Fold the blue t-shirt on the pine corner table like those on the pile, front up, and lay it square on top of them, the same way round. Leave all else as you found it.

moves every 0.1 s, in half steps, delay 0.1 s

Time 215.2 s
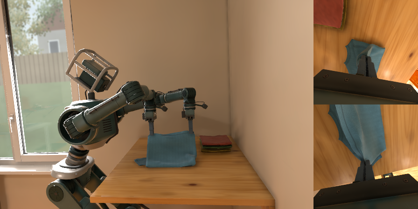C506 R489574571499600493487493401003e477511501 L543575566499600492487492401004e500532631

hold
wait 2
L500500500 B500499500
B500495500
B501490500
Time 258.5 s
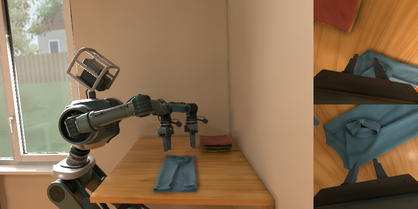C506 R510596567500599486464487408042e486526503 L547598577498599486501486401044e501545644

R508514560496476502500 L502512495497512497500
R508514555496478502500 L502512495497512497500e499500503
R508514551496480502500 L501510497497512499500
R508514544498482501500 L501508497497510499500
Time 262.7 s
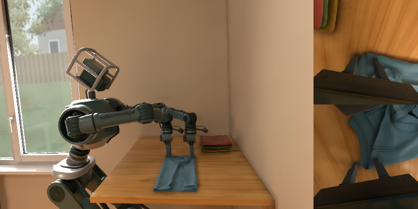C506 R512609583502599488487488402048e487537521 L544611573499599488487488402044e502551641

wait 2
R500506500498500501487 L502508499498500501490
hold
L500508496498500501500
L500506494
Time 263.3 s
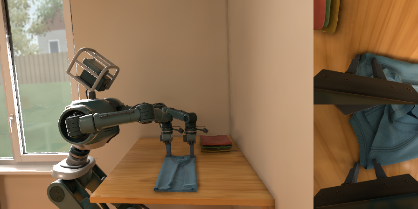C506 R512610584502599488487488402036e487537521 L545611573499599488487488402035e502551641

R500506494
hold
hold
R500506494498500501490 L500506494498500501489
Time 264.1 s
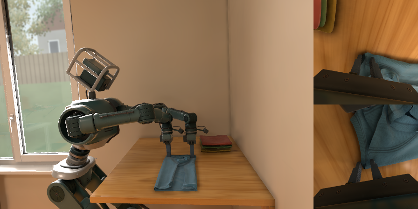C506 R512610583502599488487488402026e487537520 L544611572498599488487488402024e502551640

R501506497 L500508500
hold
hold
L500510500
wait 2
R501506497500500500490 L501510502500500500490
hold
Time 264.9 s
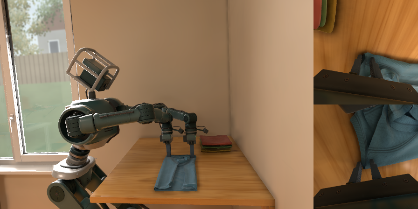C506 R512610583502599488487488402024e487537521 L544611572499599487487487402024e502551640

R501508497
hold
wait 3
R501506502500500500492 L500510504503500501492
R501506502500500500492 L500510504503500501492
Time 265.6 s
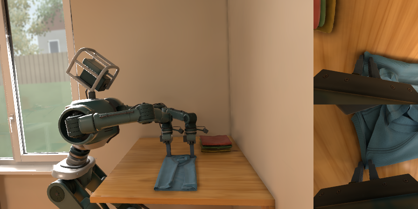C506 R512610583502599487487488402016e487537521 L544611572499599487487487402016e502551641

R500508500500500500494 L500510504501500502493
R500508500 L500510504
hold
hold
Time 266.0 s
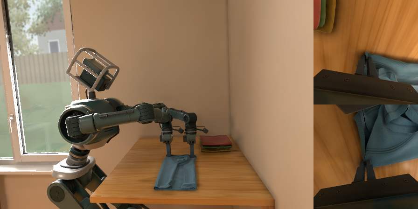C506 R512610583502599487487487402007e487537521 L544611572499599486487486402008e502551641

R500506500
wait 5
R500508500
hold
hold
hold
R500506500
hold
hold
hold
R500508500
hold
hold
R500506500
hold
hold
R500508500
hold
hold
R500506500
hold
hold
R500508500
hold
hold
R500506500
hold
hold
R500508500
hold
hold
hold
R500506500
hold
hold
hold
R500508500
hold
hold
hold
R500506500
hold
hold
R502500499 L501502502
R501492497 L500494500
R501482497 L499484498
R498472496 L498474496
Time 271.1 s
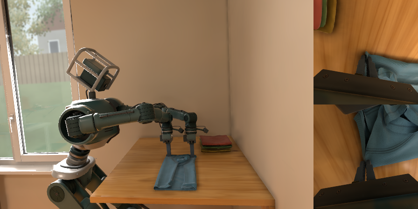C506 R512609582502599487487487402005e487537520 L544610572498599487487487402007e502551641

R498468496 L500468496
R500466496 L500468496
R500468496498500501500 L500468496500498500500
R500470496 L500470496
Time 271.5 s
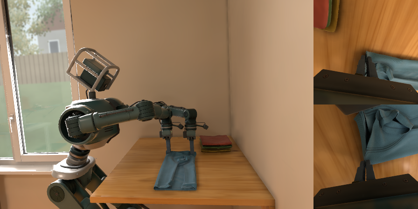C506 R512603582502599487487487402005e487533519 L544604571498599487487487402007e502548640

R501476497 L501476497
R500482496 L499482498
hold
R500496500 L500496500
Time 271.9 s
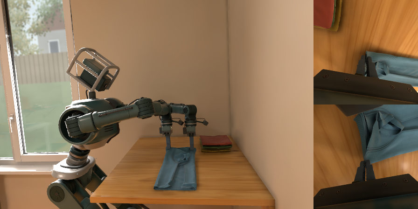C506 R512597581502599486487487402005e487530518 L544599571498599487488487402007e502546640

hold
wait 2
R500488494 L500490496
R497474488503498501500 L498480490502500499500
R497462482 L497468484
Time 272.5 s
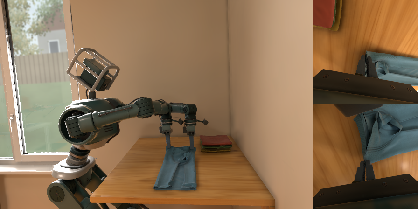C506 R512596580502599486487486402005e487530518 L544598570498599487488487402007e502545639

R494456476502500499500 L497462482502502499500
R495450472504500498500 L495458478504502498500
R494448466504500500500 L495458472e503468471
R494450461504500500500 L495460467504500500500
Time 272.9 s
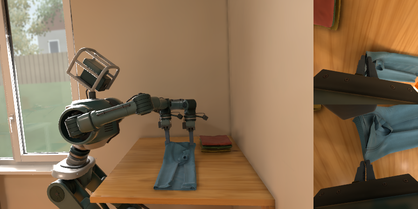C506 R511587576502599488488489401005e486524511 L544590567499599489487489401007e503541635

R494452459506500500500 L495462467506500500500
R494456459506500500500 L492466466508500499500
R493462462506500500500 L492470466508500499500
R494472466506500500500 L495478472506500500500
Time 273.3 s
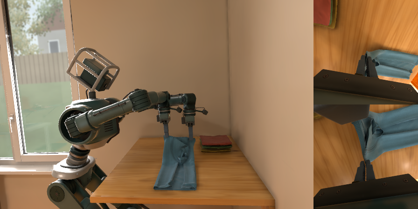C506 R509575566503600493488494401005e483519497 L542581559500600494487494401007e503534624

R495480474504500500500 L497484477504500500500
R498490486 L499492487
R500496496
hold
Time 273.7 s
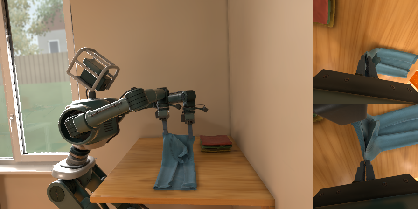C506 R509572561503600496488497401005e481518493 L541578555499600497487497401007e503533620

R500500500 L500500500
hold
hold
B500498500
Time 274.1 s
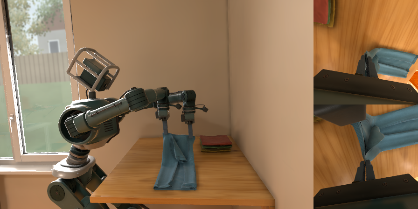C506 R509572561503600496488496401005e481518493 L541578555499600497487497401007e503533620

B500493500
B500487500
B501482500
B501477501
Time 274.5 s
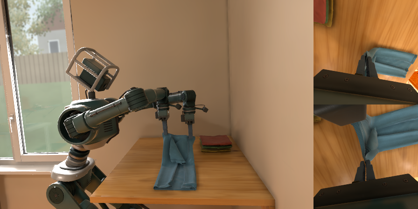C506 R508572559503600496488496401005e481518490 L541578552499600497487497401007e502533617

B501473501
B500469501
B501466500
B501464500
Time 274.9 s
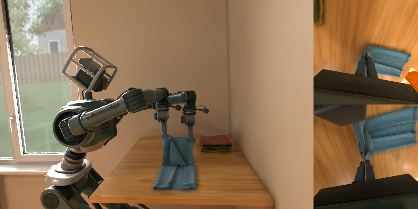C506 R507572546503600496488496401005e479518476 L540578540499600497487497401007e501533603

B501464501
B501463501
B501464501
B501465501
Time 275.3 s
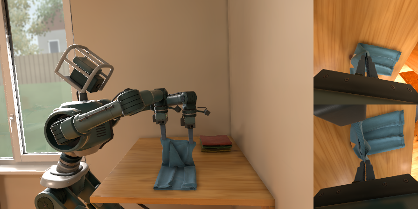C506 R505572531503600496488496401005e478518460 L538578524500600497487497401007e499533588

B501467501
B501470500
B500474500
B500478500
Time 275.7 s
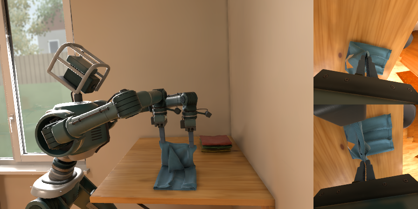C506 R504572519503600496488496401005e477518450 L537578512500600497487497401007e498533577

B500483501
B501488500
B500494500
hold
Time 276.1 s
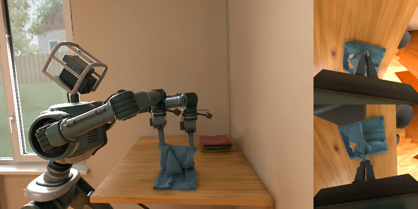C506 R503572511503600496488496401005e476518442 L536578505500600497487497401007e497533570

hold
hold
hold
hold
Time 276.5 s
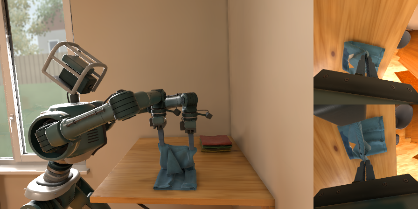C506 R503572511503600496488496401005e476518442 L536578504499600497487497401007e497533570

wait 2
R499506492502500499500 L500506494502500499500
R496514484506500500500 L497510488504500498500
R495522478508500499500 L495516483506500500500
R495524474508502499500 L497520482506500500500
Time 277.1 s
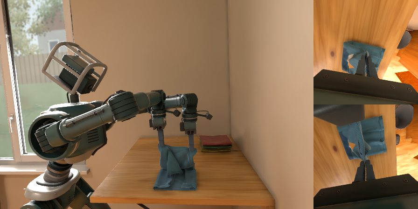C506 R503573509503600498488498401005e476519439 L536579503500600498487498401007e497533568

R495528472511502500500 L496524480506500500500
R494534470513500499500 L495526478508500499500
R492538466513500499500 L494528476510500498500
R492538466514502498500 L494530476510500498500
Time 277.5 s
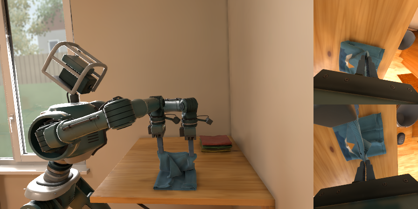C506 R502580503504600507488507401005e473525426 L535585498500600504487504401007e496536560

R493540468512502497500 L494532476508500499500
R493542468512500497500 L494534476506500500500
R494542470511500500500 L495534478506500498500
R495540472509500501500 L497532482504500498500
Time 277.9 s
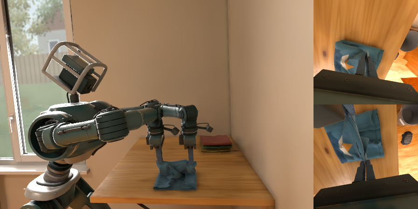C506 R500588497506599515487516402005e469531418 L533591494501600510487510401007e495538554

R494538476508500499500 L496530484504500498500
R496534480508500499500 L496526486504500500500
R495528483506500500500 L497520488
R496522486504500498500 L499518492502500499500
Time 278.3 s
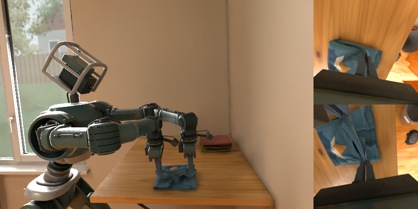C506 R499596491506597522487522403005e465537411 L533597490502599513487513402007e494541548

hold
R499504498 L499502498
hold
hold
